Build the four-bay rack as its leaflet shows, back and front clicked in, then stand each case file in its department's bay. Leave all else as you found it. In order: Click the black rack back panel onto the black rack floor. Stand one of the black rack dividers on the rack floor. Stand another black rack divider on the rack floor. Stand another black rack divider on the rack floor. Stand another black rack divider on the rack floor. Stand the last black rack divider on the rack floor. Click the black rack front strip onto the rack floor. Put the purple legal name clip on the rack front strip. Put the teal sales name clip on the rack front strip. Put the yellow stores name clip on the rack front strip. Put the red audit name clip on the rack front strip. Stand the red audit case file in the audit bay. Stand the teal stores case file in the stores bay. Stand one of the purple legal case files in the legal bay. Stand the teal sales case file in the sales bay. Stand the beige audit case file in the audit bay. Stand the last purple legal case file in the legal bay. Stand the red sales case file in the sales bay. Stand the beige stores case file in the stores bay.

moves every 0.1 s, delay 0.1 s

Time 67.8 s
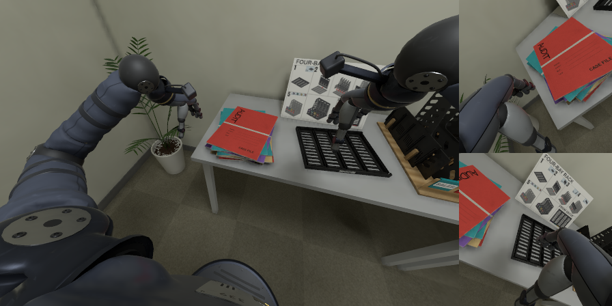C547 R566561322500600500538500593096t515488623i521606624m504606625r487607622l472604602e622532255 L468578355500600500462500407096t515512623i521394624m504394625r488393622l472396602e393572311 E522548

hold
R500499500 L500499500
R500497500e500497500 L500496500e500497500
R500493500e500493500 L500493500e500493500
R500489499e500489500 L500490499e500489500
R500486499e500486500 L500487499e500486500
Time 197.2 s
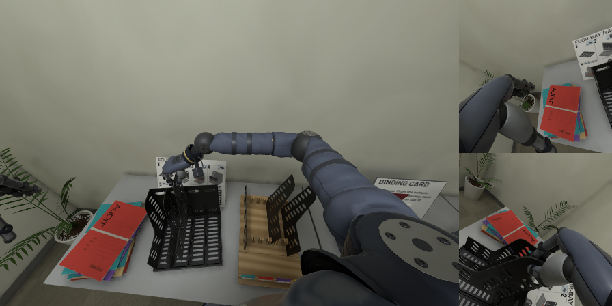C543 R448621337484599498402484491000t515541624i523553626m506552625r490543556l478542551e559574335 L385580289500600500543500410096t515512623i521394624m504394625r488393622l472396602e367574204 E474543

hold
R500499500
hold
R500501501t505535481i495479490m499484491
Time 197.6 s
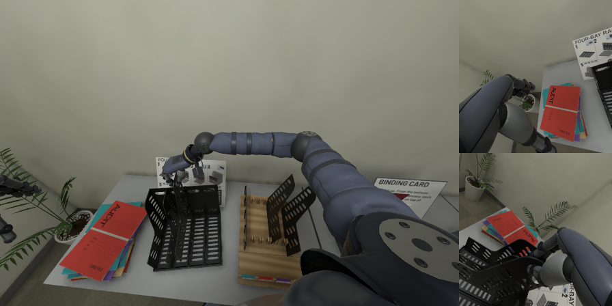C543 R448621337484599497402484491000t515541624i523553626m506552625r490543556l478542551e559574335 L385580289500600500543500410096t515512623i521394624m504394625r488393622l472396602e367574204 E474543

R500503503
R501504503
R501504502i494483492m499483490
R500505501
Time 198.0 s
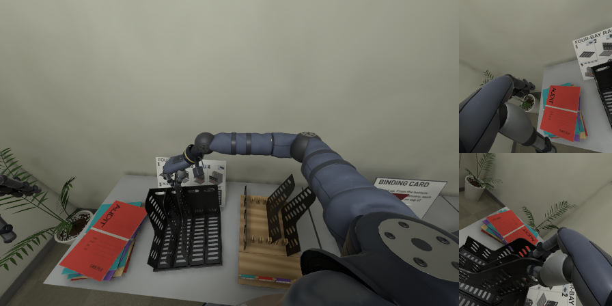C543 R448622338484599497402484491000t515540624i525551625m506553625r490543556l478542551e558575335 L385580289500600500543500410096t515512623i521394624m504394625r488393622l472396602e367574204 E474543

R500505500
R500505499
hold
R500501500
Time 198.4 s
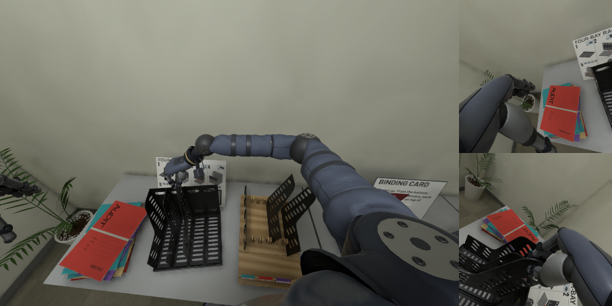C543 R448625338484599497402484491000t515540624i526551625m505553625r490543556l478542551e558576335 L385580289500600500543500410096t515512623i521394624m504394625r488393622l472396602e367574204 E474543

hold
hold
R500494499
R500489499
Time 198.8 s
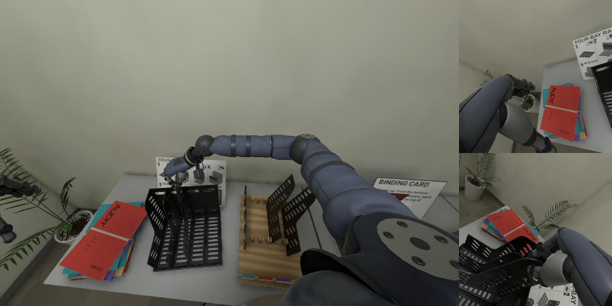C543 R448625338484599497402484491000t515540624i526551625m505553625r490543556l478542551e558576335 L385580289500600500543500410096t515512623i521394624m504394625r488393622l472396602e367574204 E474543

R501488500
R501492499500501500500
R500495499501502500500
R500498499501502500500
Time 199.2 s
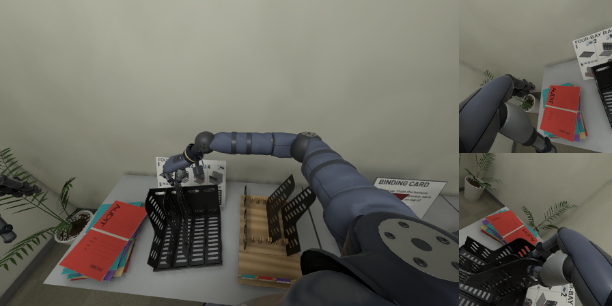C543 R448621338484599497402484491000t515540624i526551625m505553625r490543556l478542551e559575335 L385580289500600500543500410096t515512623i521394624m504394625r488393622l472396602e367574204 E474543

R500499499500502500500
R500499499500502499500t507536480i493483491
R500499499500502499500
R500499499500502500500
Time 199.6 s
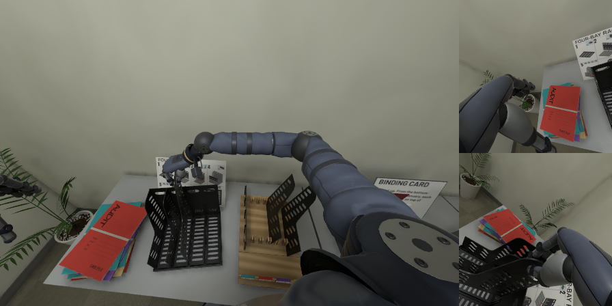C543 R448621337485599499401484495000t515540624i525551626m505553625r490543556l478542551e559574335 L385580289500600500543500410096t515512623i521394624m504394625r488393622l472396602e367574204 E474543

R500500499500502500500i494480489
R501500499501502500500
R501499498501502500500
R500499499500503499500i494481490m500484490
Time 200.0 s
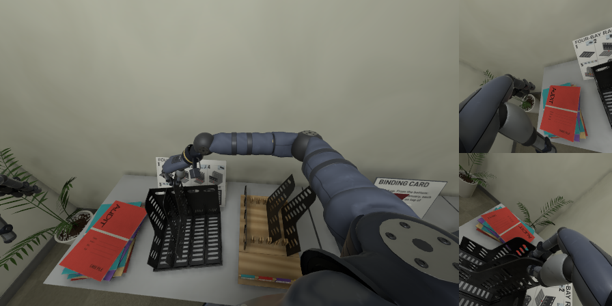C543 R448621337485599500401485497000t515540624i525551625m505553625r490543556l478542551e559574335 L385580289500600500543500410096t515512623i521394624m504394625r488393622l472396602e367574204 E474543

R500499499
R500499499500502500500
R500499499501502500500i495479489
R500500499501502500500e500496501
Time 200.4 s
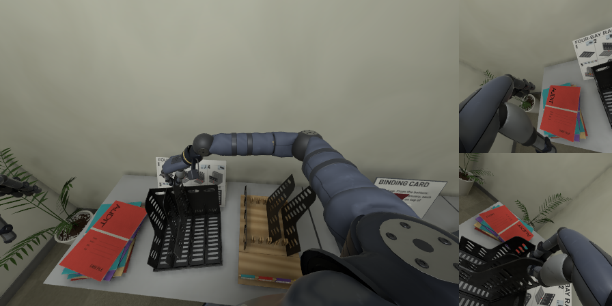C543 R448620337485599501401485501000t514541624i523552625m505553625r490543556l478542551e559574335 L385580289500600500543500410096t515512623i521394624m504394625r488393622l472396602e367574204 E474543

hold
hold
hold
R500499500499499500500
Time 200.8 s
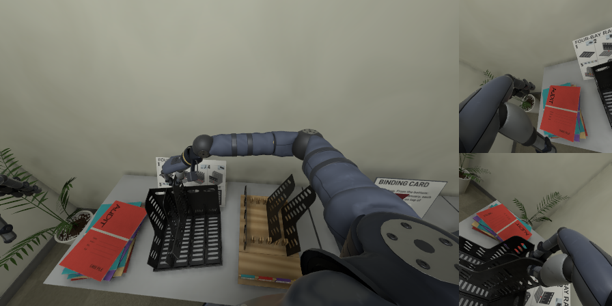C543 R448621337485599502401485502000t514540624i523552625m505552625r490543556l478542551e559573336 L385580289500600500543500410096t515512623i521394624m504394625r488393622l472396602e367574204 E474543

R500500500499498499500
R500500501
R500500501499498500500
R500500501499498500500
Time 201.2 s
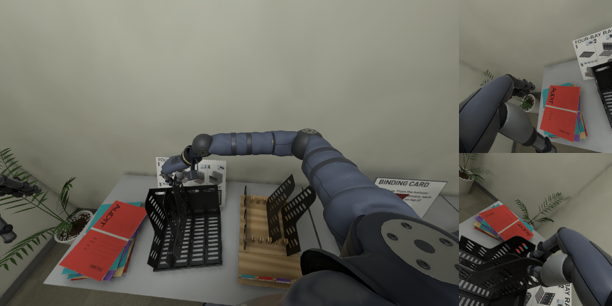C543 R448621337486599501401486501000t514540624i523552625m505552625r490543556l478542551e558572336 L385580289500600500543500410096t515512623i521394624m504394625r488393622l472396602e367574204 E474543

R501501500499498500500
R501500500500498500500
R500500501500498499500
hold
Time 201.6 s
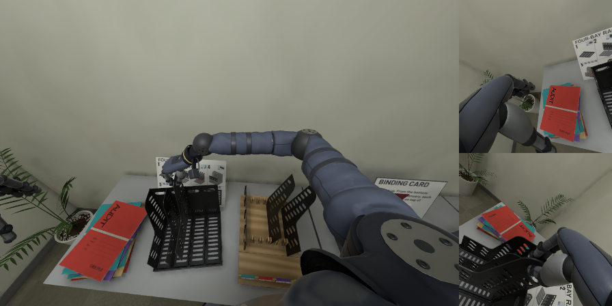C543 R448621337486599499401486498000t514540624i523552625m505553625r490543556l478542551e558573336 L385580289500600500543500410096t515512623i521394624m504394625r488393622l472396602e367574204 E474543

R500500500499499500500
hold
hold
hold
